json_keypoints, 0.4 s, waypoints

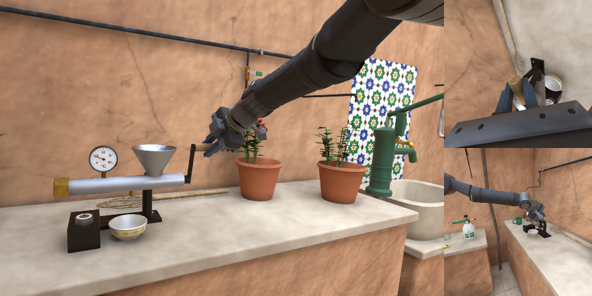R 102 864 1042, -26 74 -62, 0 -65 -76, 22. Camera -184 179 1146, 43 89 -13, 90 -43 5
{"arm": {"points": [133.5, 775.7, 1116.5, 102.3, 877.7, 1057.7, 102.3, 850.7, 1025.8]}}

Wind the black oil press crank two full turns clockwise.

{"arm": {"points": [132.5, 845.8, 1078.2, 102.0, 958.6, 1045.3, 101.9, 942.7, 1011.8]}}
